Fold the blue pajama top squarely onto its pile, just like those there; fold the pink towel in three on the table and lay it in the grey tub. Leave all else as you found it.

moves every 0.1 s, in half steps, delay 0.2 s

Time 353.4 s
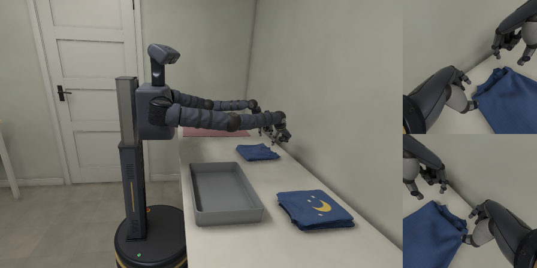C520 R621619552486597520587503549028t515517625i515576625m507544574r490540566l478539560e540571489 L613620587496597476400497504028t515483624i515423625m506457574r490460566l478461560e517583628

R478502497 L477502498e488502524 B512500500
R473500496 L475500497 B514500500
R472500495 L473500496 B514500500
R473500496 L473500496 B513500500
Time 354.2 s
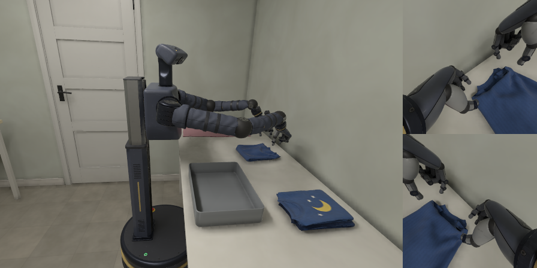C520 R622620553486597520587503549028t515517625i515576625m507544574r490540566l478539560e549572476 L614620588496597476400497504028t515483624i515423625m506457574r490460566l478461560e521586638

R496498499
L498498499
hold
hold
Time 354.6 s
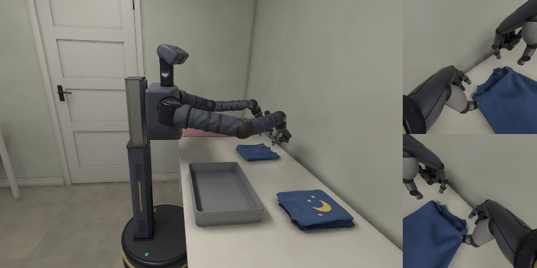C520 R622620552485597520587503549028t515517625i515576625m507544574r490540566l478539560e550573475 L613620588496597476400497504028t515483624i515423625m506457574r490460566l478461560e521586638

hold
R503504502502504501500t500494500i500507500 L506506499499500502500t500508500i500493500
R509508504503508502500t500486500i500514500 L512514496496500502500t500510500i500491500
R514514505502510504500i500513500 L516520494495500504500
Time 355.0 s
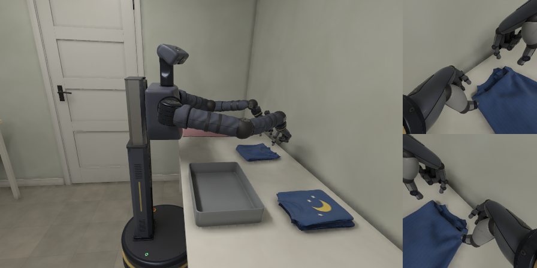C520 R622620552485597520588503548030t515516625i515578626m507544574r490540566l478539560e550573476 L614620588495597476400496504030t515484624i515422625m506457574r490460566l478461560e522586638

R514516505502510504500 L516524494495500504500
R514518505505512503500 L518524495493500503500t500501500
R511520505505512503500 L515526496493500503500
R509524504504512505500 L511528498493500503500
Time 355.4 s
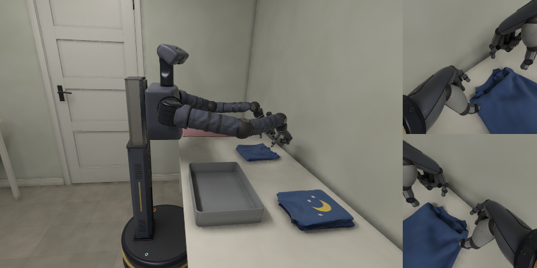C520 R625623554484596524591505541049t515503625i515591626m507544574r490540566l478539560e550574479 L617625586493596472400494505042t515493624i515414625m506457574r490460566l478461560e524588634

R508528503504512505500 L506530499495502504500
R506530502502512504500 L503530500
R503532500502508501500 L500530500
R500534500502504501500 L500530500
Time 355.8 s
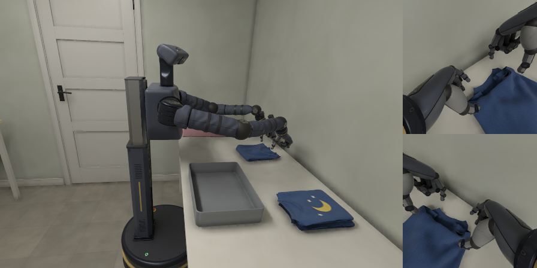C520 R627629555483594528594507533050t515502625i515591626m507544574r490540566l478539560e549577482 L619631586490594469401491506042t515493624i515414625m506457574r490460566l478461560e524590630

R497534500 L499530502
R499534502 L497530500
R498536499 L497530500
R498532499 L498524499
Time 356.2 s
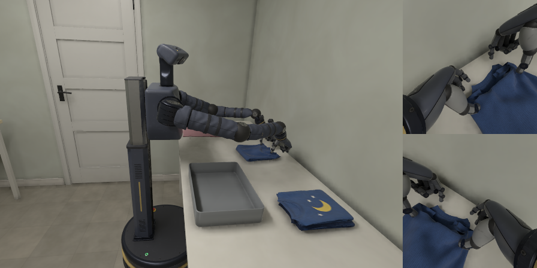C520 R627636555483594529595507532050t515502625i515591626m507544574r490540566l478539560e548581484 L619638586490594469401491506042t515493624i515414625m506457574r490460566l478461560e524592629

R498526499 L498520499
R498518499 L498512499
hold
L500502500
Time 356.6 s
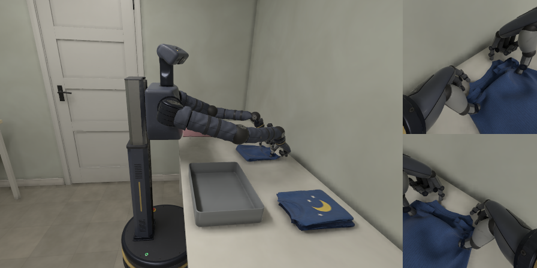C520 R626642554483594529595507532050t515503625i515591626m507544574r490540566l478539560e548584485 L619642586490594469401492506042t515493624i515414625m506457574r490460566l478461560e523594629

Rt500502500i500497500
Rt500508500i501491500m500500498r500500498l500500498 Lt500496500i500504500
R497500500501500498500t500519499i501480499m500500497r500500497l501500497 L496502499498500499500t500495500i500505500
R496500499t501532496i502470496m500500497 L491502499i500505500
R494502498t501534493i502470493m500500497r500500497l501501497 L493502500t500495500i500505500
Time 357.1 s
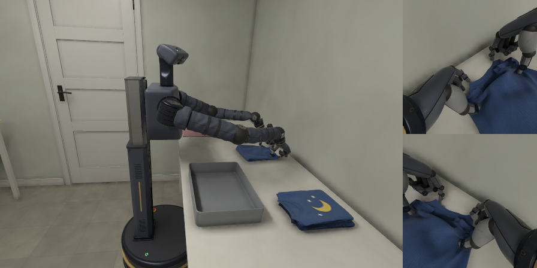C520 R626642554483594529595507532043t516506625i516584626m507544573r490540565l478539559e548584485 L618642586490594469401491506040t515492624i515416625m506457574r490460566l478461560e523594629

R495504497t502530491i503474491m500500497r500500497 L494504501i500505500
R496502499t501521493i502482493m500500497l501501498 L496504499t500496500i500505500
R497502498t501518494i502484494m500500497r500500497l500500498 L494504501502500501500i500505500
R497502498499500502500t501519493i502483494m500500497l500500498 L494504501500498503500t499496500i500505500
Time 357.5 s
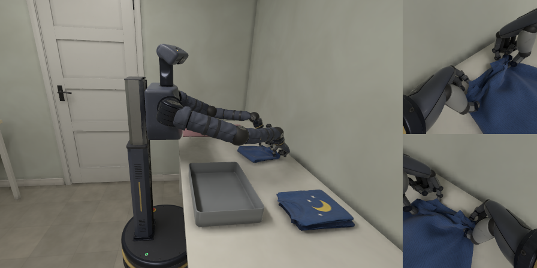C520 R625642554484594529595507532000t517535621i517557621m507544569r490540561l479540555e548584482 L617642586490594468401492506032t516487624i515423625m506457574r490460566l478461560e522595630

R495502497t502521492i504482493m500500497r500501497l500500498 L496502499t499496500i500505500
R495502497499500502500t502522492i504480492m500500497l500501498 L496504499500500503500t499496500i500505500
R495504497499500502500t502522491i502479490m500500497r500501498 L494504501t500496500i500505500
R496502499499500502500i496480490m500501498r500501499l500501499 L494502501500500503500t500496500i500505500
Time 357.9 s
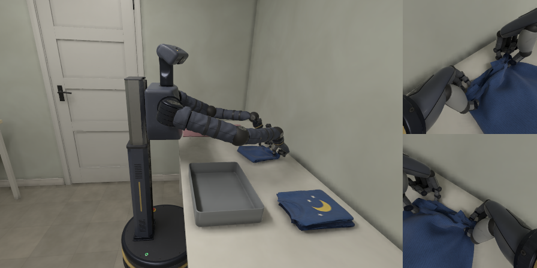C520 R624642554483594529595507532000t518536622i523556623m507544565r490541558l479540553e547584481 L616642586489594468401490505025t515482624i515429626m506457574r490460566l478461560e522595631

R496504499498500503500t503523490i503477489l500501499e501490498 L494504501500500503500t499496500i500506500
R494504498r499501499e502492497 L496504499500500503500t499496500i500506500
R495504497t504524490r499501499 L496504499499500504500t499496500i500506500
R495504497499500504500i505476489r500501499 L496502499499500504500t499496500i500507499
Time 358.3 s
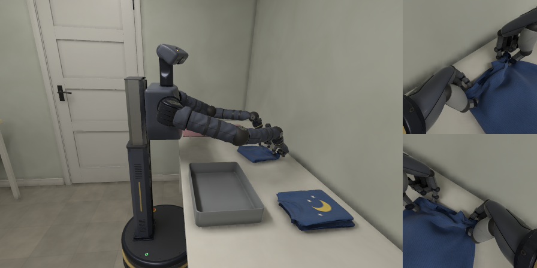C520 R623642554482594528594509531000t514537622i516557623m507545563r490542557l478541551e548583480 L615642586487594469401488506018t516478624i515434626m506457574r490460566l478461560e522595631

R495504497 L496502499501500506500t499496500i501507499
R494504498499500504500 L494504501501500506500t499496500i501507500
R494506498498500503500t505525489i505475488 L494504501500500507500t499496500
R496504499497500505500 L494502501500500510500t499495500i501506500
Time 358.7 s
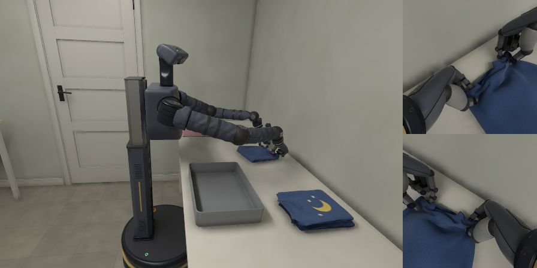C520 R622642553480594528594511531000t513537622i516556624m507545563r490542556l478542551e548583480 L614642586484594469401485505010t516474624i516441626m506457574r490460566l478461560e522594631

R496504499498500506500t505526489 L496502499500500510500t499495500i501508499
R494506498498500506500 L497504500500500510500t499494500i501508498
R494506498498500506500 L497502500500500510500t499494500i501508498
R494504498497500508500i505475488 L494500501501502508500t499492499i500503499
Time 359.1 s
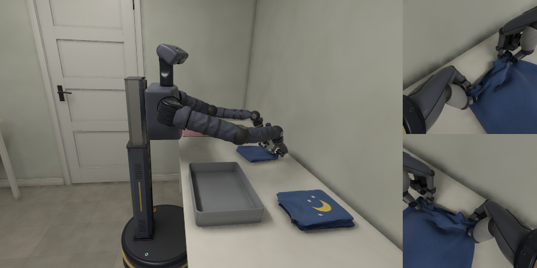C520 R621642553477593527594514531000t513536623i516555624m507545563r490543556l478542551e548582480 L612642586478592469402478505005t516471625i516445626m506457574r490460566l478461560e524593629

R496504499496500509500 Lt500486496i502514495m500500499r500500499l500500499
R497506498495500511500t505527488 L497502500500500500500t502474490i505526488m500500497r500500497l501500497
R497506498496500512500t505528488i505475487 Lt503465485i507533482
R494504498496498509500 Li507532482m500500497r500500497l501499497
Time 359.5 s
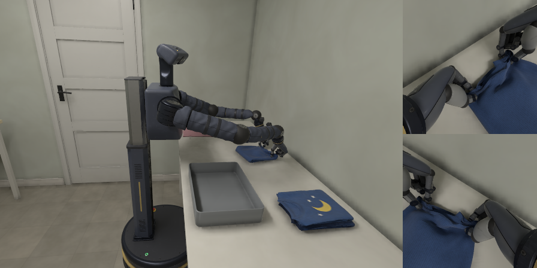C520 R620642552472593525593520531000t513536623i516555624m507545563r490543556l478542551e548582483 L611642586473591469404474506001t516469625i517449625m506457574r490460565l478461559e524592628

R494504498 Lm500500497r500500497l501499497
R495504497499500502500 Lm500500497
R497502498i505474487 Lt503466485m500500497r500500497l500500498
Lm500500497l500500498
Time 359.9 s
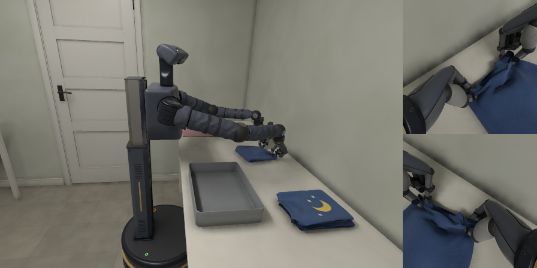C520 R618642552467592523592525531000t513536623i517555624m507545563r490543556l478542551e548581485 L611642586474591469404474506000t516467625i517450625m506456570r490460561l479460555e524592628

Lm500500497r500499497l500500498
Rt505529487 Lm500500497l500499498
Lm500500497
Lm500499498r499499498l500499499
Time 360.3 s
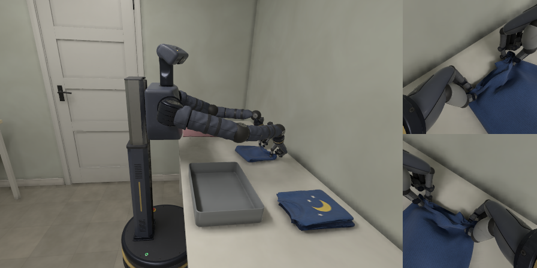C520 R618642552467591524592525531000t513536623i517555624m507545563r490543556l478542551e548581484 L611642586474591469404474506000t516467625i517450625m506456566r490459558l479460553e524592628

Ll500499499
Lm500499499r500499499
Lr500498499
R498502499 L500500500
R498492499500496500500 L498488499501498498500
R496478499500492497500 L497476500502496497500
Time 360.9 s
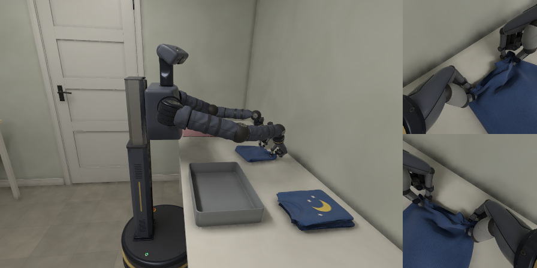C520 R618642552467591524592525531000t513536623i517555624m507545563r490543556l478542551e548581484 L611642586474591469404474506000t516467625i517450625m506455563r490457556l478458551e524592628

R493466500499488494500 L496468499503496495500e494486523
R491460499499488494500 L492462497502496494500
R490460498501492496500 L490458498502498494500
R487458498503498495500 L490458498499500494500
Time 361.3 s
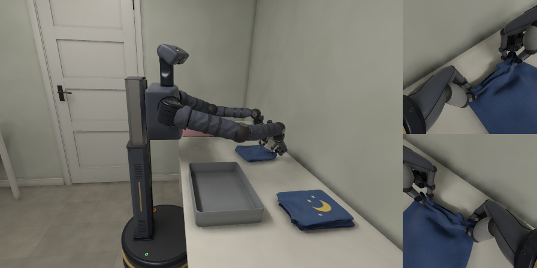C520 R617637552468592521590523536000t513536623i516555624m507545563r490543556l478542551e549579481 L611637586477593470403477503000t516467625i517450625m506455563r490457556l478458551e523590632

R482456497503500495500 L486456495499500494500
R479454495502502494500e500476458 L481456496499500494500
R477454494502502494500e499476460 L479454495500502493500
R476454493503500495500e498478462 L476454496499502494500
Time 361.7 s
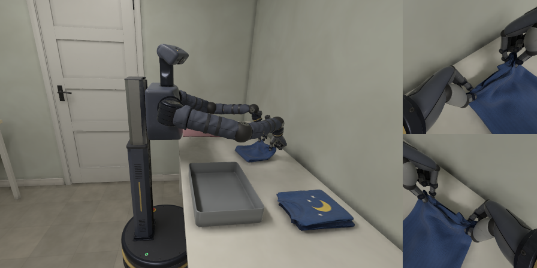C520 R614628551471593522591519538000t513536623i516555624m507545563r490543556l478542551e549575473 L608628585482594470402481502000t516467625i517450625m506455563r490457556l478458551e521589637

R473456493503500495500 L475456494499502494500
R473458493503502495500 L475458494499502494500
R472460495502502494500 L473460493500502493500
R470460494502500494500 L470462494500502493500
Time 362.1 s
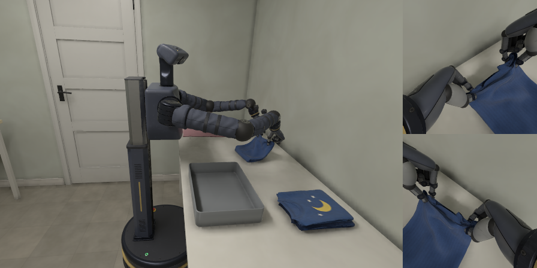C520 R609618550476594524592514537000t514536623i516555624m507545563r490543556l478542551e548571464 L603618584486594470401486503000t516467625i517450625m506455563r490457556l478458551e518587642

R469462493503500492500t505529487 L470464494500502493500
R469466493503500495500 L470466494499502494500
R470470494503500495500i505473486 L472470495499502494500
R471472492503502495500t505529487 L473472493499502494500
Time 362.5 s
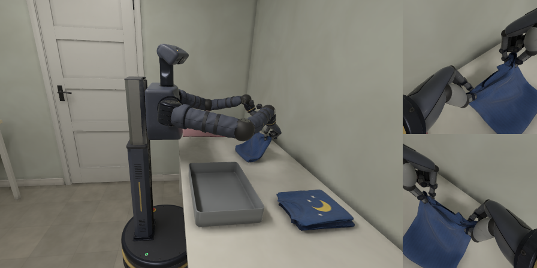C520 R603610549482595526593508537000t514536623i516555624m507545563r490543556l478542551e546568457 L597610583491595470400492504000t516467625i517450625m506455563r490457556l478458551e515586647

R473476493501502496500 L475476494499500494500
R476480496501500496500 L476480496501500496500
R487488498 L485488497
hold
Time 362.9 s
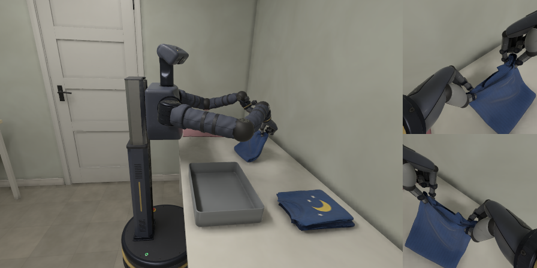C520 R597605547486595527593504536000t514536623i517555625m507545563r490542556l478542551e544567453 L592605582495595469400496504000t516467625i517450625m506455563r490457556l478458551e513585650

R500500500
hold
hold
hold
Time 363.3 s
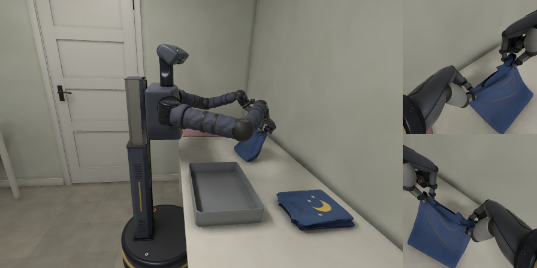C520 R596604547486595528593503536000t514536623i517555625m507545563r490542556l478542551e544567452 L591604581495595470400496505000t516467625i517450625m506455563r490457556l478458551e513585650

hold
hold
R490492498501500498500 L490492498500500497500
R479484495502500497500 L479484495499502494500
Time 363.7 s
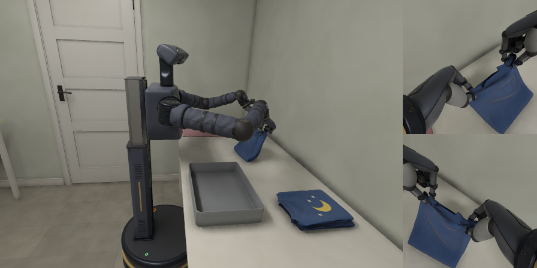C520 R596604547486595528593503536000t514536623i517555625m507545563r490543556l478542551e544567452 L591604581495595470400496505000t516467625i517450625m506455563r490457556l478458551e513585650

R471478492503502495500e490488476 L472480495499502494500
R467478492502502494500e490484476 L470478491499502494500
R465478488501500496500 L468478490499502494500e490490515
R465478488501500496500t505529487 L466478489499502494500
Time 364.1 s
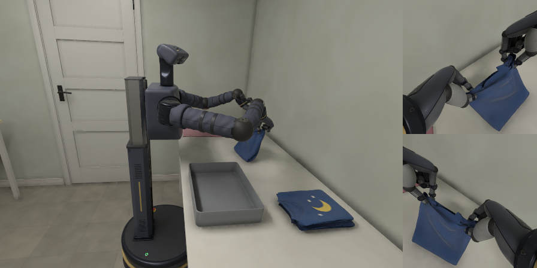C520 R591600546490595530594499535000t514536623i517555625m507545563r490543556l478542551e542564448 L585600580499595469400500506000t516467625i517449625m506455563r490457556l478458551e511584652

R464478485502502494500 L463478486499502494500
R461480483503502495500 L463480484500500493500
R462480481503500495500 L464480482500502493500
R462484481502500494500 L467484482
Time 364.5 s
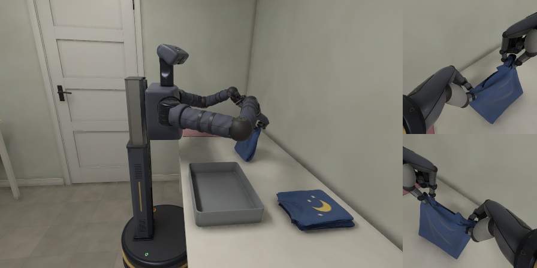C520 R583595543494595531594495534000t514537623i517555625m507545563r490542556l478542551e539563442 L578595577503595469400505506000t516467625i517449625m506455563r490457556l478458551e509583655

R465486480501502496500 L469486481500502497500
R468488480502502497500 L470488479501502496500
R473490479502500497500 L472490481501502496500
R477492481500500497500 L477492481500502497500
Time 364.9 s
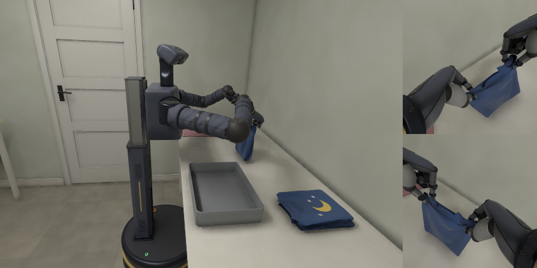C520 R576592539498595532594491533000t514537623i517555625m507545563r490542556l478542551e536562436 L571592573506595469401509508000t516467625i517449625m506455563r490457556l478458551e508583655

L488494489
R497498498500500500500 L497498498
hold
hold
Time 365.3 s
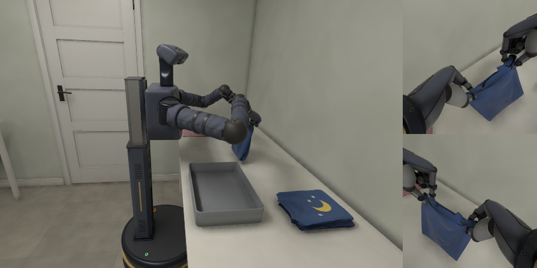C520 R573591536499595533594489533000t514537623i517556625m507545563r490542556l478542551e534562434 L568591571507595469401510509000t516467625i517449625m506455563r490457556l478458551e509582655

hold
R498492499e500488500 L498492499e499492502
R500478500e498474499 L500478500e499476502
R500460500e500460500 L500462500e499462502
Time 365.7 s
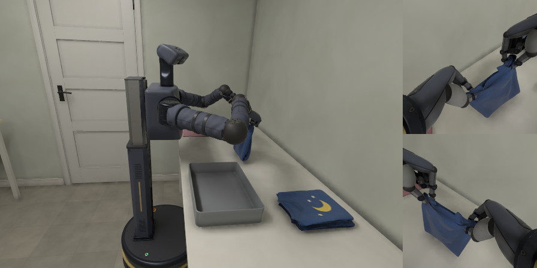C520 R573591536499595533594490533000t514537623i517555625m507545563r490542556l478542551e534561434 L568591571507595469401510509000t516467625i517449625m506455563r490457556l478458551e509582655

R497450500e500454500 L499450502e500454500
R497442500e502450501 L497442500e503450500
R500450500e500454500 L498450499e502454501
R500458500e500458500 L501458498e500458500
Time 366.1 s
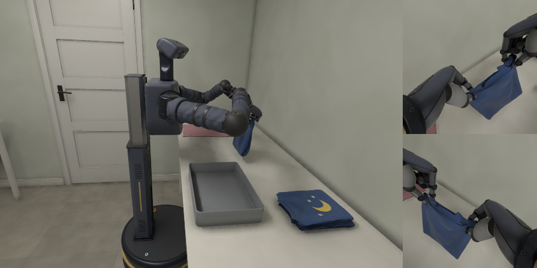C520 R572580536499594533594489533000t514537623i517556625m507545563r490542556l478542551e534552434 L568581571507595469401510509000t516467625i517449625m506455563r490457556l478458551e509572655

R500458500e500458500 L500458500e499458502
R500458500e500458500 L500458500e499458502
R500466500e498462499 L500464500e496462502
R498480499e498472499 L500478500e494474501
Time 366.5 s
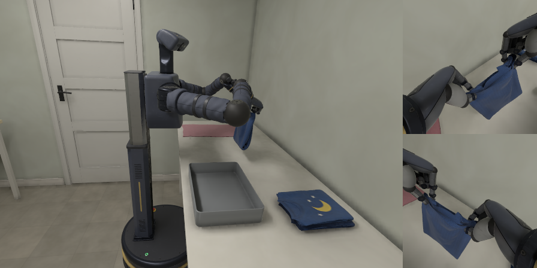C520 R573571536499595533594489533000t514537623i517556625m507545563r490543556l478542551e534543434 L568571571507595469401510509000t516467625i517449625m506455563r490457556l478458551e509563655

Le496490502
R500500500
hold
L500498500500500497500
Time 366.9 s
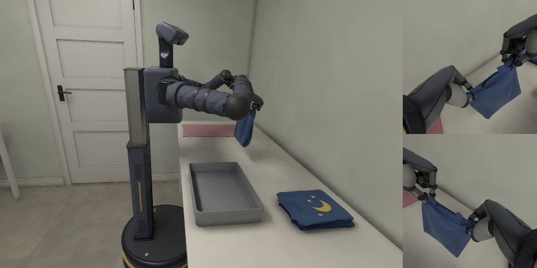C520 R572569536499595533594490533000t514537623i517556625m507545563r490543556l478542551e534540433 L568569571507595469401510509000t516467625i517449625m506455563r490457556l478458551e509560655

hold
L497498500500500500500
hold
L500500500
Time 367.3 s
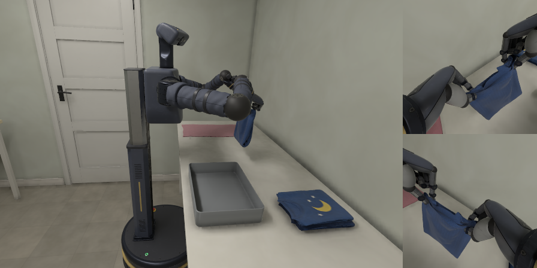C520 R572569536499595533594489533000t514537623i517556625m507545563r490542556l478542551e534540434 L568569571508595469401511509000t516467625i517449625m506455563r490457556l478458551e508560655

B500500498
B500500494
B500500487
B500500479
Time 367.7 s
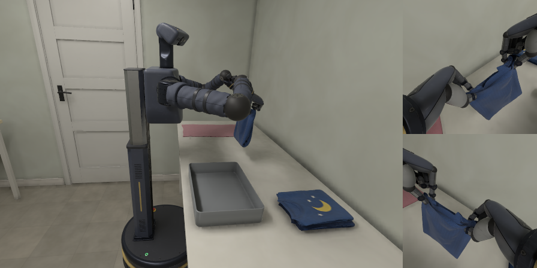C520 R573569536499595533594490532000t514537623i517556625m507545563r490543556l478542551e533540433 L569569570507595469401511509000t516467625i517449625m506455563r490457556l478458551e509560655

B500500472
Rt505529487 L501500496 B500500466
R500498497 B500500460
B500500453
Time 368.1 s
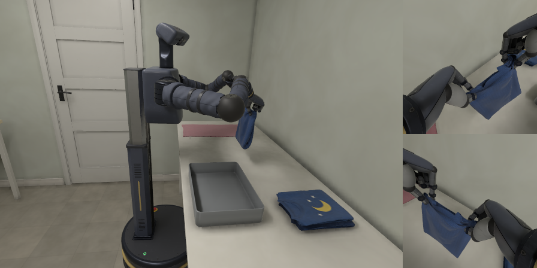C520 R572569526502595533596490525000t514537623i517556625m507545563r490543556l478542551e525540427 L571569560505595468402511517000t516467625i517449625m506455563r490457556l478458551e518560649

B500500448
R500500497i505472485 B500500442
B500500437
R498500499500502500500 L498498499 B500500432
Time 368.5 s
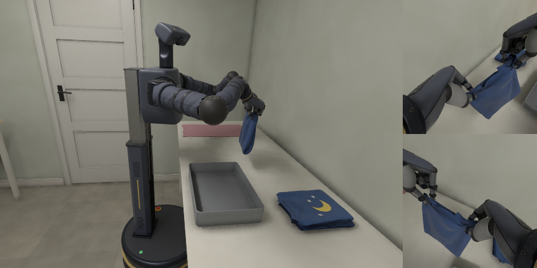C520 R569569506507595532599489510000t513537623i517556625m507545563r490543556l478542551e507540415 L573569541500595468406511531000t516467625i517449625m506455563r490457556l478458551e534560637

Rt506529487 B500500429
L498498499 B500500425
R498498499 B500500422
B500500419
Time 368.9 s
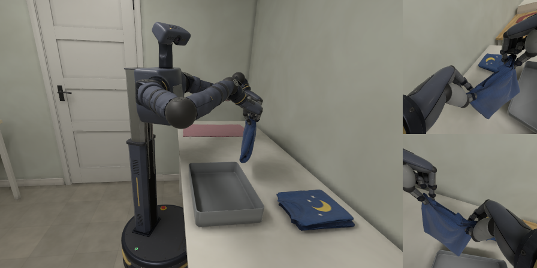C520 R559569481514595530599489488000t512537623i516556625m507545563r490543556l478542551e480540405 L570569514493595469414511551000t517467625i517450625m506455563r490457556l478458551e553560615

B500500416
B500500414
B500500414
B500500414
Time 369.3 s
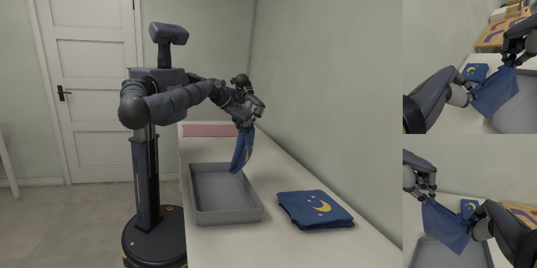C520 R542569454520595525593490464000t511538623i516556625m507545563r490543556l478542551e446540400 L561569483486595471429510570000t517467625i517450625m506455563r490457556l478458551e569560586

B500500414
B500500414
B500500416
B500500418
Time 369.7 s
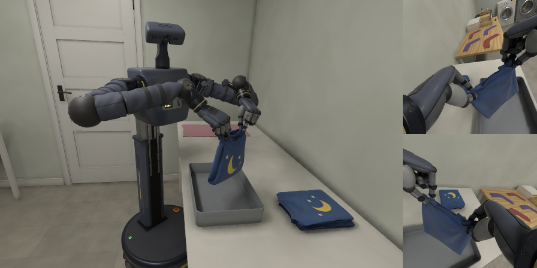C520 R517569432526595519581490442000t510538623i516555625m507545563r490543556l478542551e411540405 L543569456479595476449511586000t518467625i517450625m506455563r490457556l478458551e577560553

B500500420
B500500423
B500500427
B500500431
